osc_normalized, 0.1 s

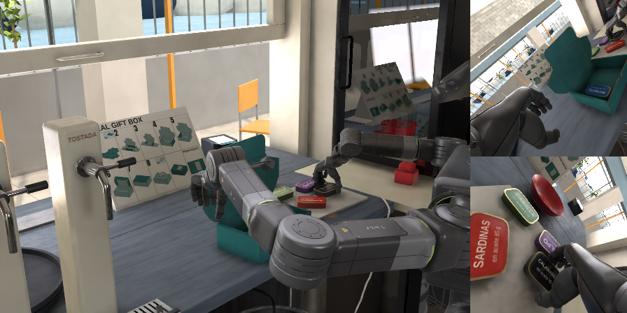R 514 -466 30, -7 -23 -97, 97 -25 -1, 65, tips 15 6 124, 21 87 126, 4 86 125, -13 88 122, -27 90 109. L 549 208 203, 20 -17 -97, -73 63 -26, 41, tips 15 -18 124, 21 -75 125, 4 -75 125, -13 -75 122, -28 -78 109. Base. Camera -117 1232 729, 48 -82 -31, -86 -50 -2

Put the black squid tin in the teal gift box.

[0.000, 0.000, 0.000, 0.000, 0.000, 0.000, -0.39, 0.000, 0.000, 0.000, 0.000, 0.000, 0.000, 0.000, 0.000, 0.000, 0.000, 0.000, 0.000, 0.000, 0.000, 0.000, 0.000, 0.000, 0.000, 0.000, 0.000, 0.000, 0.15, 0.000, 0.000, 0.000, 0.000, 0.000, 0.000, 0.000, 0.000, 0.000, 0.000, 0.000, 0.000, 0.000, 0.000, 0.000, 0.000, 0.000, 0.000]
